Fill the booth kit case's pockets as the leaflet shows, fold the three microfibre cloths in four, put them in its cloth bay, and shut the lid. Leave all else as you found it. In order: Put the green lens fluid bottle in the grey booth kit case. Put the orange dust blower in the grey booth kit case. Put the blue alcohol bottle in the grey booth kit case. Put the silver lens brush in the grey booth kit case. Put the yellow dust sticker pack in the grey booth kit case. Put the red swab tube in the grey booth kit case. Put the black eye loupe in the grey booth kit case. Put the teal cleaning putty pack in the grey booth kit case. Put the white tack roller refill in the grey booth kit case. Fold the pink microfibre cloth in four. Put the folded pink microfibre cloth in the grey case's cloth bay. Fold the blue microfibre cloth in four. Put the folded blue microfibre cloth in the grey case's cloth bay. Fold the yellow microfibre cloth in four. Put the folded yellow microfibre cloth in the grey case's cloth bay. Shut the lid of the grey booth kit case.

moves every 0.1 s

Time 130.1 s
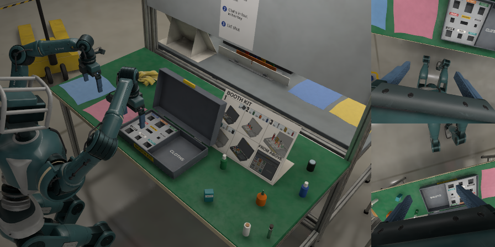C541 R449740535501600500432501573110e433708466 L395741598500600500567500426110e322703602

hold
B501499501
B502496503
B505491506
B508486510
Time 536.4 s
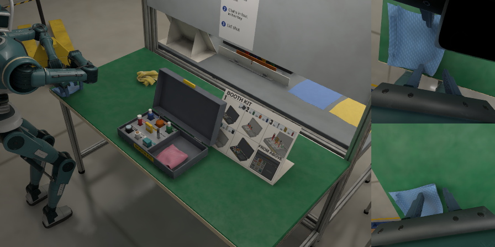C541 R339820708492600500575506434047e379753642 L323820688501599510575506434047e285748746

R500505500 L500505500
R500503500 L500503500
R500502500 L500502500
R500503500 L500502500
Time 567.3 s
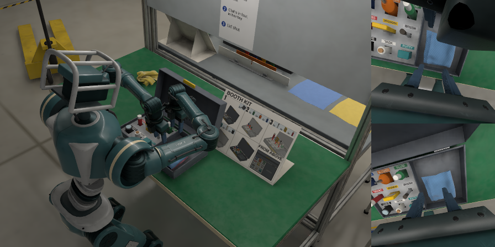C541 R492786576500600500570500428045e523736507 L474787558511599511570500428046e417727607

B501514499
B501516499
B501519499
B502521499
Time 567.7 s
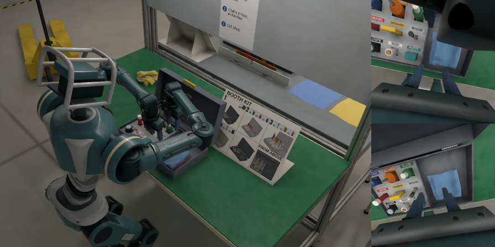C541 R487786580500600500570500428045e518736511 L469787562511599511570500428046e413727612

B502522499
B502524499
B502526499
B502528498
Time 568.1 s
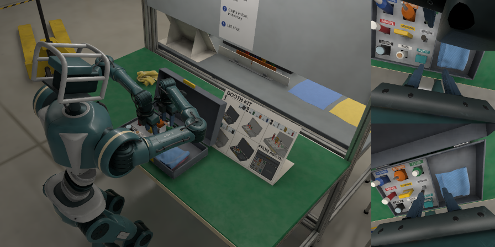C541 R480786588500600500569500428045e512736519 L462787570511599511569500428046e407727619

B502529498
B502531498
B503532498
B503534498
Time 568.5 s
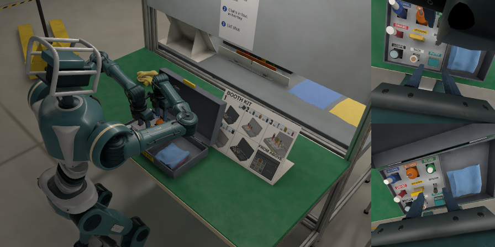C541 R472786597500600500569500428045e503736527 L453787579511599511569500428046e399727629

B503535498
B502536498
B503537498
B503539498
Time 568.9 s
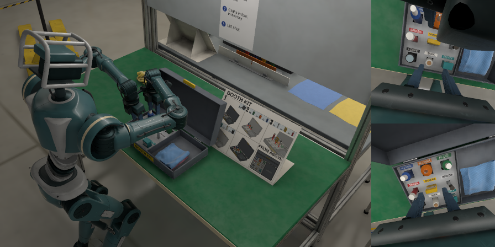C541 R462786608500600500569500427045e493736538 L444787590511599511569500427046e389727640

B503540498
B503540497
B503540497
B503541497
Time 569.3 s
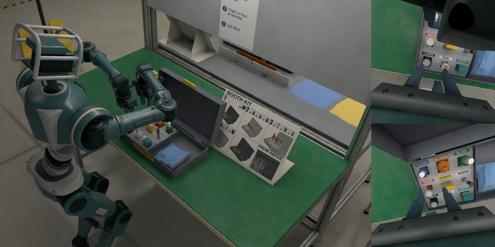C541 R452786620500600500568500427045e482736550 L433787602511599511568500427046e379727652

B503542498
B503542498
B503542498
B504542497
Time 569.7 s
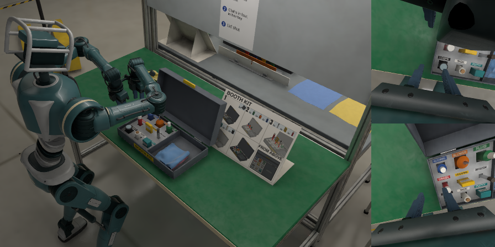C541 R440786633500600500567500426045e470736562 L421787615511599511567500426046e368727666

B504542497
B503542498
B503542498
B503541498
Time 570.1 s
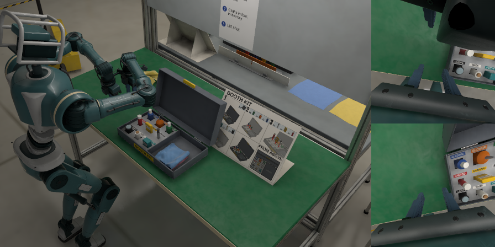C541 R429786645500600500567500426045e459736575 L410787628512599511567500426046e357727679

B503541497
B503540497
B503539498
B503538498
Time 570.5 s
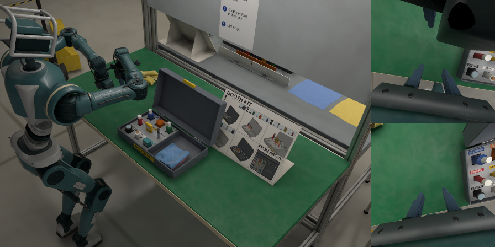C541 R419786658500600500566500425045e448736587 L400787641512599511566500425046e347727692

B503537498
B503537498
B503535498
B502534498
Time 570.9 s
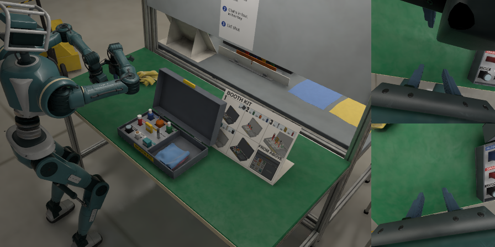C541 R411786668500600500566500425045e438736598 L392787650512599510566500425046e338727703

B502532498
B502531498
B503529498
B502528498
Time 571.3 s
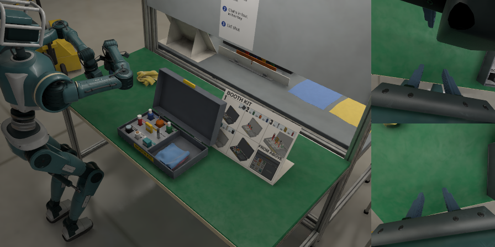C541 R402786678500600500566500424045e430736607 L383787661512599510566500424046e330727713

B502526499
B502524499
B502522499
B501520498
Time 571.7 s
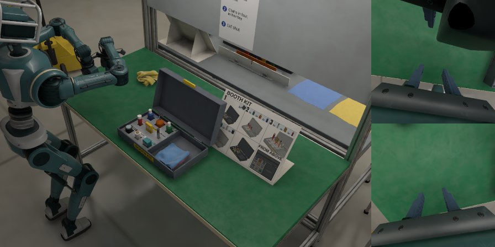C541 R396786685500600500565500424045e423736615 L377787669512599510565500424046e324727721

B501518499
B501516499
B501514499
B501512499
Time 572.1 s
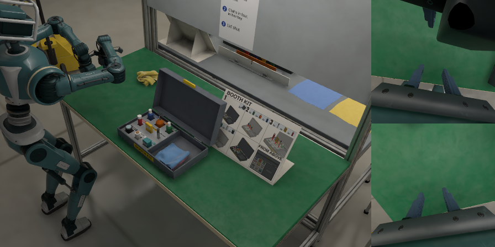C541 R392786690500600500565500424045e419736620 L373787673512599510565500424046e320727726

B501509500
B501507500
B501505500
hold
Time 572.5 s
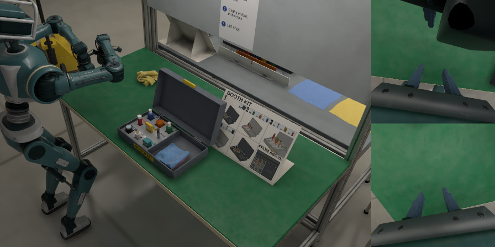C541 R391786692500600500565500424045e417736622 L371787676512599510565500424046e318727729

hold
B500501500
B500502499
B500503499
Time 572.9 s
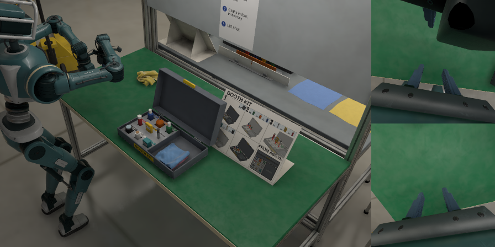C541 R390786693500600500565500424045e417736622 L371787676512599510565500424046e318727730

B500504500
B500505500
B500506500
B500506500
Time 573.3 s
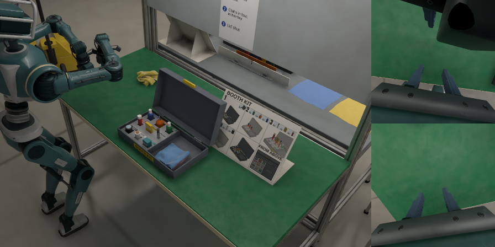C541 R389786694500600500565500424045e415736624 L369787677512599510565500424046e317727731

B501507500
B501508499
B501509499
B500509499
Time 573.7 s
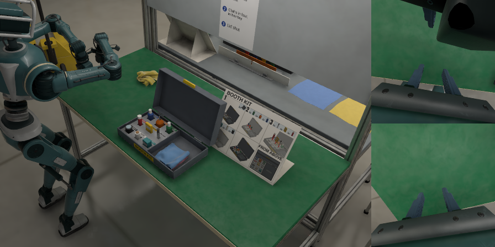C541 R387786697500600500565500424045e413736626 L367787680512599510565500424046e315727733

B501509500
B501510500
B501510499
B501511499
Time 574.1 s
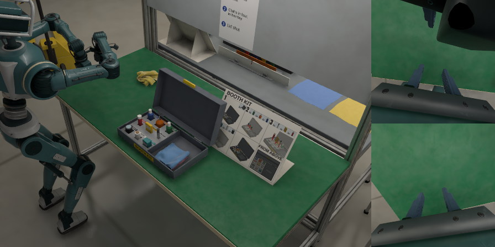C541 R385786700500600500565500424045e411736629 L365787683512599510565500424046e312727737

B501511499
B501511500
B500511499
B500511499
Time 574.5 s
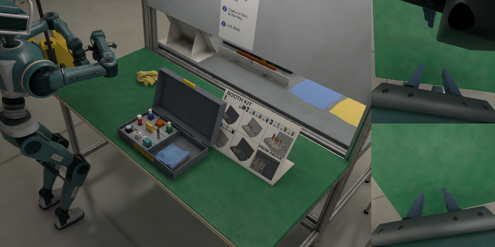C541 R382786703500600500564500424045e408736633 L362787686512599510564500424046e310727740

B501511499
B501511500
B501511500
B501510499
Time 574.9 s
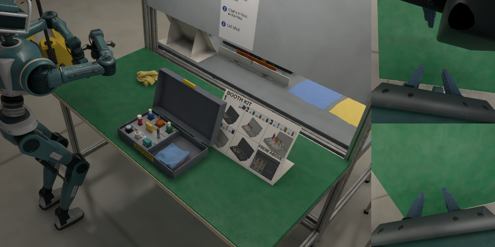C541 R379786707500600500564500423045e405736636 L359787690512599510564500423046e307727744

B501510499
B501509499
B500509500
B500508500
